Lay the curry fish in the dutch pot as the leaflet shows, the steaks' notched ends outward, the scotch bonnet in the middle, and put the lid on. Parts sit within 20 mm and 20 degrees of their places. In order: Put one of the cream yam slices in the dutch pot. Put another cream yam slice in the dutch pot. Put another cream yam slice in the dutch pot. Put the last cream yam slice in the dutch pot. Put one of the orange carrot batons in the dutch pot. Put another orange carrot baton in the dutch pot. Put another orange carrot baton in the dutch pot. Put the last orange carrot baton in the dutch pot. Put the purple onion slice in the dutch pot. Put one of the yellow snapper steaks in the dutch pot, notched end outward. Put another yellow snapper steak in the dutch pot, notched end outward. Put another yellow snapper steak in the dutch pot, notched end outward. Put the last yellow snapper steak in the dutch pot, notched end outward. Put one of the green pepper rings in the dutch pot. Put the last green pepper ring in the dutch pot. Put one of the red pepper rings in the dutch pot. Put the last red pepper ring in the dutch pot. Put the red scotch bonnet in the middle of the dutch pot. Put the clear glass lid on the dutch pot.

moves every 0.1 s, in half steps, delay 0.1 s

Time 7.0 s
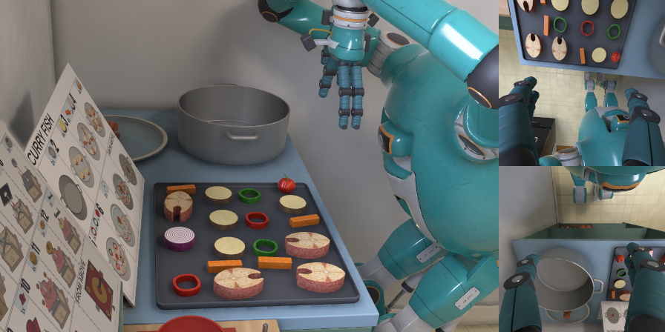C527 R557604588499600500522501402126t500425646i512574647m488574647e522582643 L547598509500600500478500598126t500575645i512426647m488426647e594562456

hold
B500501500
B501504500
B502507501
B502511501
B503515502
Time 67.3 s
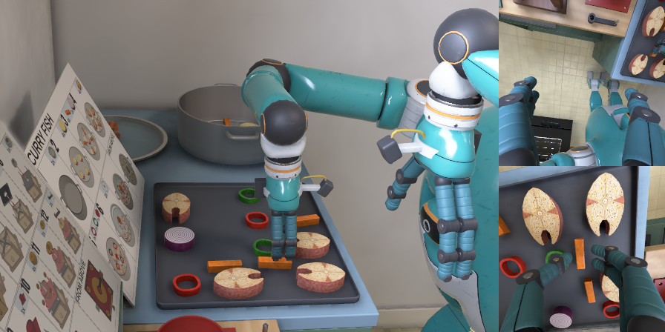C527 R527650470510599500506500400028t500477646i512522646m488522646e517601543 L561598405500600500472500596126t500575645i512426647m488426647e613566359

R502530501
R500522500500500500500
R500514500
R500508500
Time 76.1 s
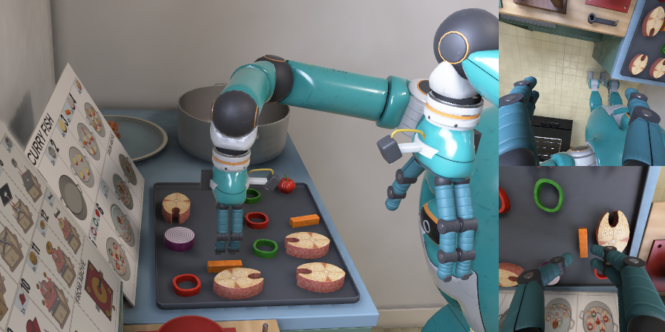C527 R502646465500600500518500402024t500479645i512520647m488520646e517597537 L561598405500600500472500596126t500575645i512426647m488426647e613566359

R500528500
R500528500
R500522500
R500516500
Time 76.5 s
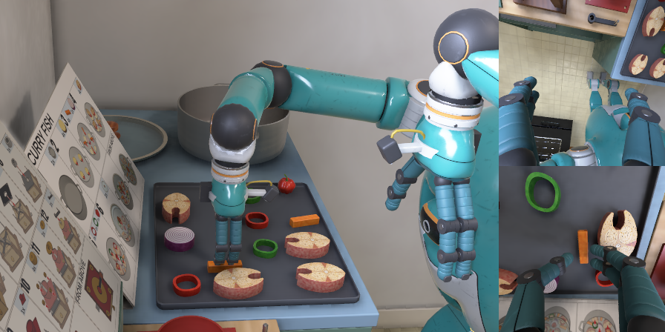C527 R502651465500600500518500402024t500479645i512520647m488520646e517601537 L561598405500600500472500596126t500575645i512426647m488426647e613566359

R500512500
R500508506
R497504514
R496506516i500501500
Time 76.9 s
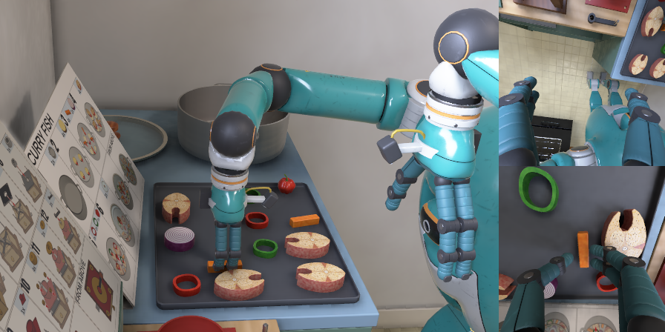C527 R502654466500600500518500402024t500479645i512520646m488520646e517602538 L561598405500600500472500596126t500575645i512426647m488426647e613566359

R498510512
R500512506
R499510502500498500500
hold
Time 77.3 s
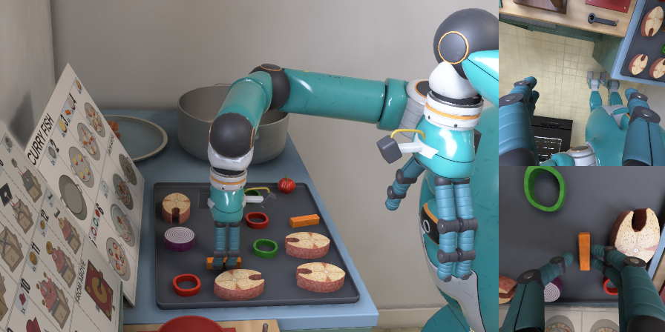C527 R501656468500600500518500402025t500479645i512520646m488520646e517603541 L561598405500600500472500596126t500575645i512426647m488426647e613566359

R500502500
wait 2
Rt500504500i500497500m500496500
Rt500508500i500493500m500493500
Rt500503499i500498499m500498499
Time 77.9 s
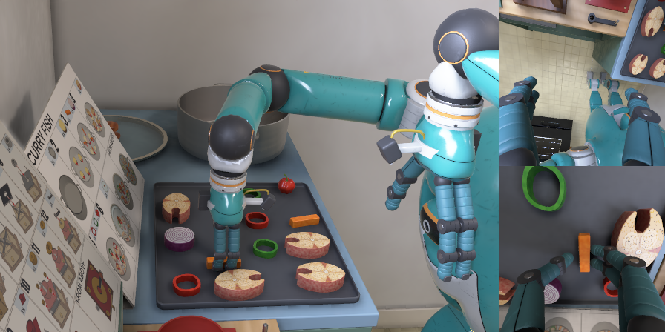C527 R501657468500600500519500402023t500479645i512520646m488519646e517604541 L561598405500600500472500596126t500575645i512426647m488426647e613566359

Rt500504499i500496499m500497499
Rt500504499i500497499m500496499
hold
Ri500497500
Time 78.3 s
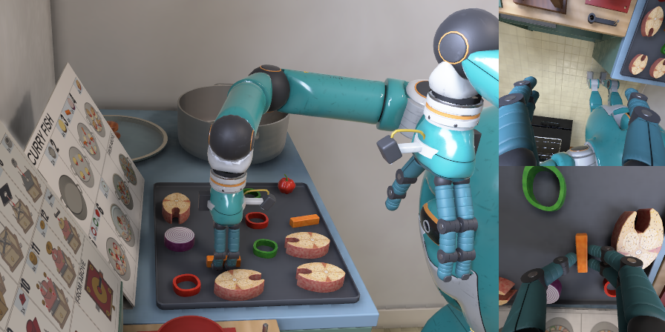C527 R501657468500600500519500402014t500485645i512516646m488515646e517604541 L561598405500600500472500596126t500575645i512426647m488426647e613566359

hold
hold
R499478502i500497499
R498454510
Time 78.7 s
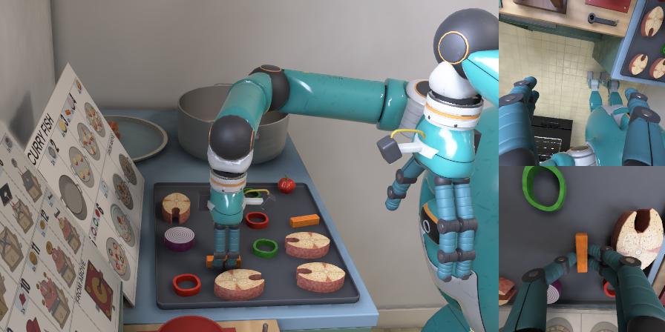C527 R501656468500600500519500402013t500485645i512515646m488514646e517604541 L561598405500600500472500596126t500575645i512426647m488426647e613566359

R493438542
R486436576e509460566
R481444600500502500500
R482460609
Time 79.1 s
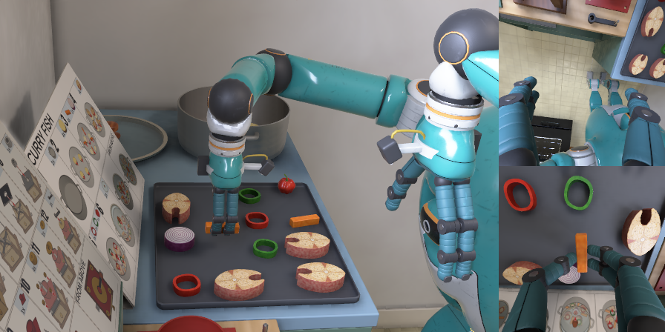C527 R499643480499600500519500402013t500485645i512515646m488514646e518597549 L561598405500600500472500596126t500575645i512426647m488426647e613566359

R481470613
R480474614501500498500
R482478615
R482480615501502498500
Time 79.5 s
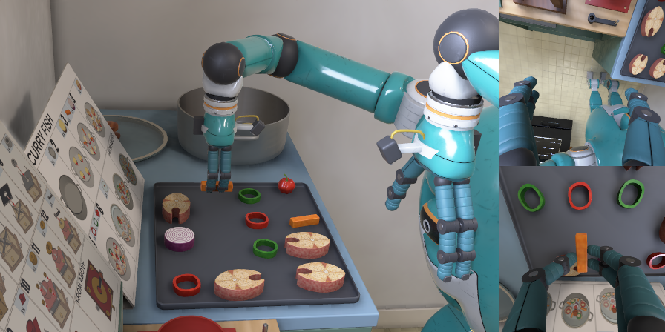C527 R494637505499600500519500402013t500485645i512515646m488514646e523594569 L561598405500600500472500596126t500575645i512426647m488426647e613566359

R480482614e544488575
R480482614e545486566
R481480617e551484564
R481480617
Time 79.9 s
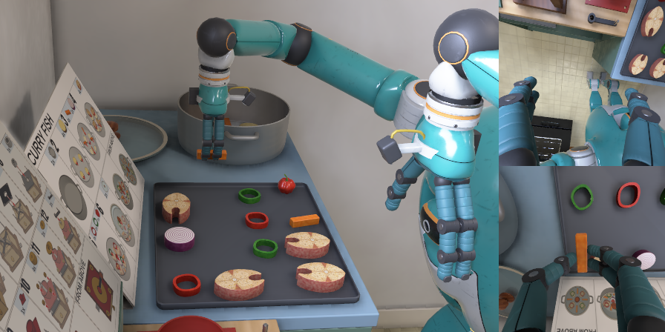C527 R490633530500600500518500402013t500485645i512515646m488514646e533592586 L561598405500600500472500596126t500575645i512426647m488426647e613566359

R479480616501500498500
R480482614
R482482615500502500500
R481484617
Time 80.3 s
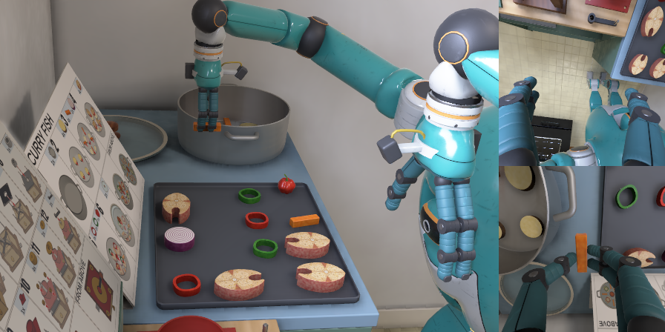C527 R485629555500600500518500402013t500485645i512515646m488514646e542590596 L561598405500600500472500596126t500575645i512426647m488426647e613566359

R481492617
R481504617
R481524613501500498500
R483544602
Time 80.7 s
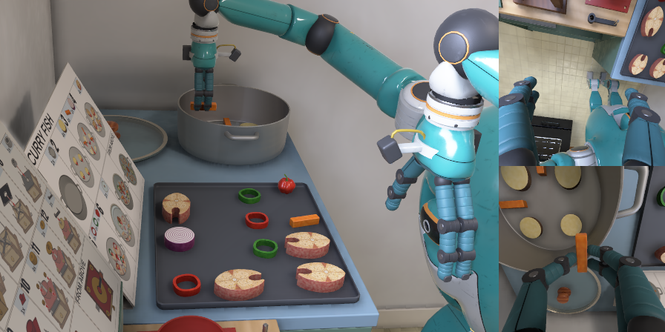C527 R481628580500600499517499401013t500485645i512515646m488514646e549589602 L561598405500600500472500596126t500575645i512426647m488426647e613566359

R487572585
R492590561
R495588536e508508507
R497574514
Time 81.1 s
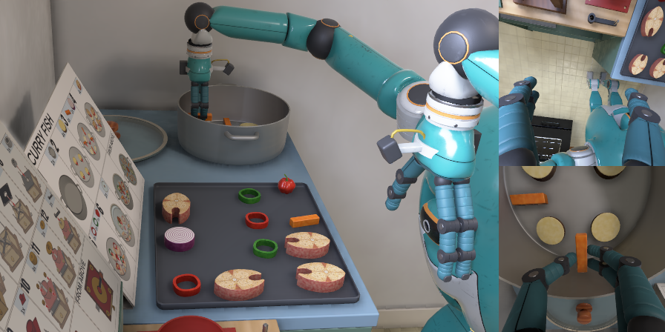C527 R478644597501600499517499401013t500485645i512515646m488514646e551592605 L561598405500600500472500596126t500575645i512426647m488426647e613566359

R499556504
R502542501
R500524500
R500514500
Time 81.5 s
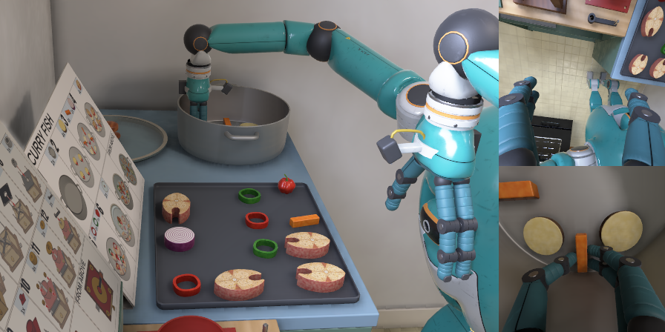C527 R478656598500600500517500401013t500485645i512515646m488514646e552594605 L561598405500600500472500596126t500575645i512426647m488426647e613566359

hold
R501502498
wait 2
R500500500i500498500m500498500
Rt500501500i500499500m500499500
R500498500t500499500i500501500m500501500
R500494500t500498500i500502500m500502500
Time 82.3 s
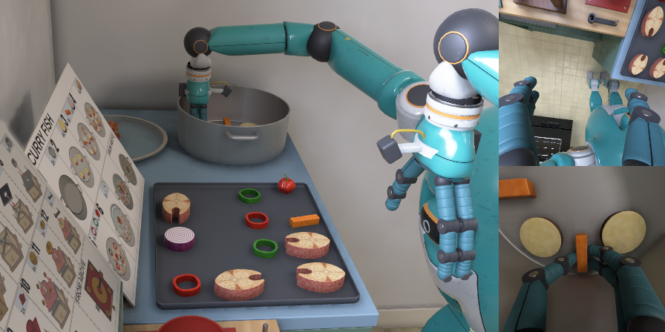C527 R478657598500600500517500401013t500484645i512515646m488514647e552594605 L561598405500600500472500596126t500575645i512426647m488426647e613566359

R500478500t500497500i500504500m500504500
R501454498502500501500t500496500i500505500m500505500
R507422488t500495500m500505500
R517400472500498500500t500496500i500503500
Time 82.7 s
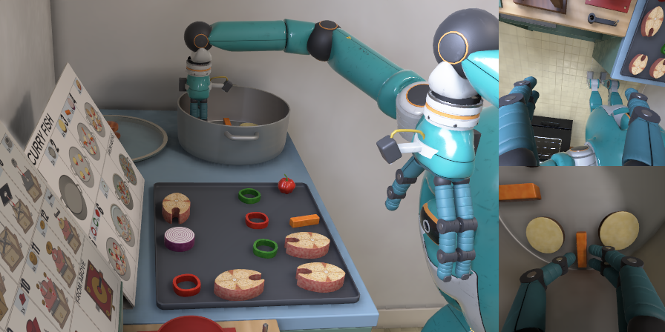C527 R478651598500600500517500401020t500481645i512519646m488518647e552593605 L561598405500600500472500596126t500575645i512426647m488426647e613566359

R532404450500496500500
R546422430500494500500m500501500
R557450412500494500500i500501500m500501500
R562470404501494498500
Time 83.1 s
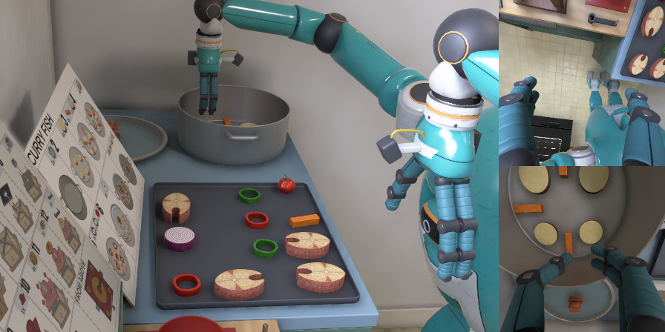C527 R485632588499600500520501402027t500477646i512521646m488521647e555588606 L561598405500600500472500596126t500575645i512426647m488426647e613566359

R565488401499492497500
R566500399498492499500
R567508397498492499500
R567510397498492499500
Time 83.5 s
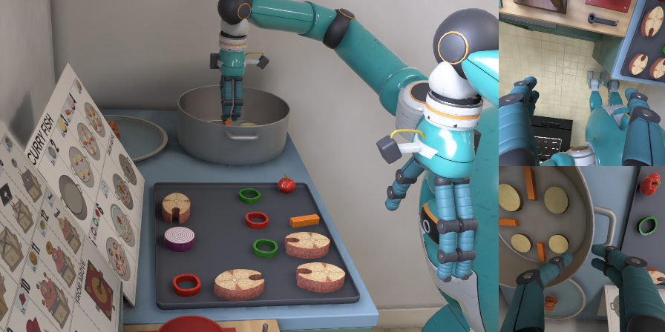C527 R499628567499600501525502403028t500477646i512522647m488522647e559586608 L561598405500600500472500596126t500575645i512426647m488426647e613566359

R568512395496492499500
R564512398496492499500e469498480
R567512397499492497500e457498471
R567512397498492499500
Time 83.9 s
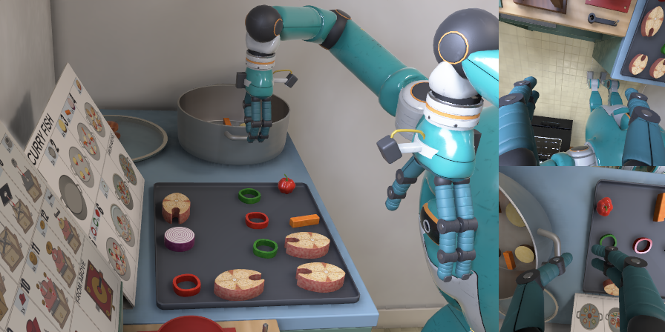C527 R514630545499600501531501405028t500477646i512522647m488522647e555586605 L561598405500600500472500596126t500575645i512426647m488426647e613566359

R567518397498494499500
R567520397498494499500
R565528401499494497500
R561536408498496499500
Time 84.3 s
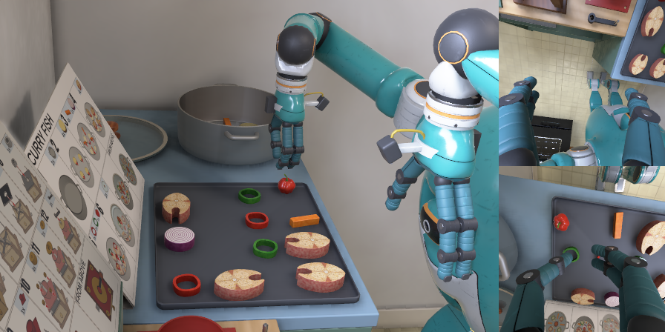C527 R529634523499600501536501407028t500477646i512522647m488522647e541588595 L561598405500600500472500596126t500575645i512426647m488426647e613566359

R546542430498498499500e449514438
R530542456e469510458
R512532481
R504522495
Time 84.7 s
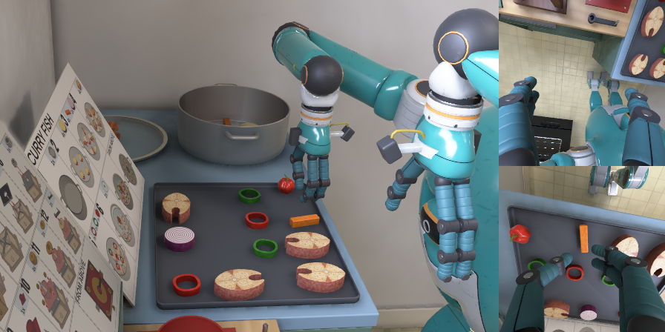C527 R540642507500600501538501407028t500477646i512522647m488522647e530591581 L561598405500600500472500596126t500575645i512426647m488426647e613566359

R502512501
R500504500500498500500
hold
hold
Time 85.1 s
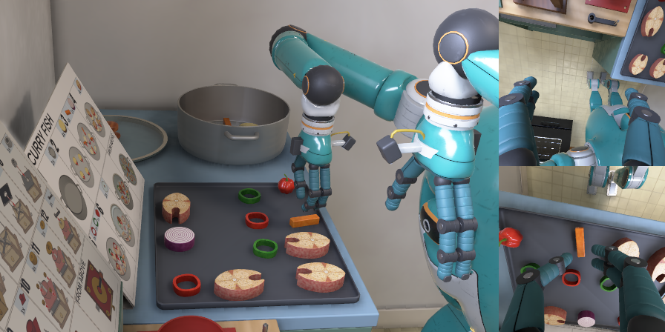C527 R540646507500600500538500407028t500477646i512522647m488522647e529592580 L561598405500600500472500596126t500575645i512426647m488426647e613566359

R499518502
R500536504
R500544504
R499540502497500501500
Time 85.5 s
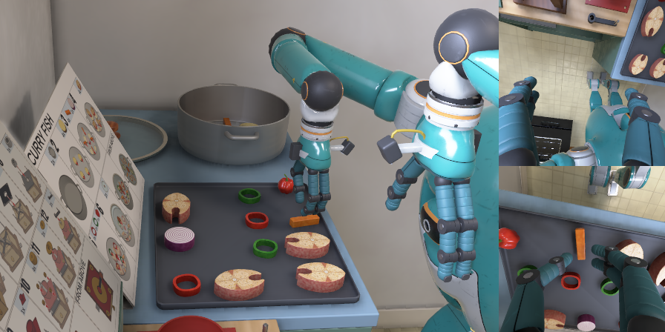C527 R540649507500600501538500408028t500477646i512522647m488522647e529594580 L561598405500600500472500596126t500575645i512426647m488426647e613566359

R500532500
R500522500
R500510500
hold
